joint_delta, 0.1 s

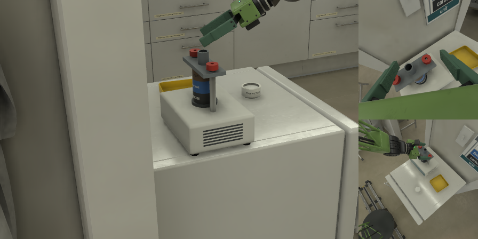R joints 1 35 111 -124 33 -29, 963 -121 247, 71 -46 -52, -57 -82 -6, 104. Torso joints 664. Base. Camera 1712 962 627, -47 -78 -42, -84 54 -4

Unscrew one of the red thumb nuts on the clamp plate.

R491500487560514577500 B500500500
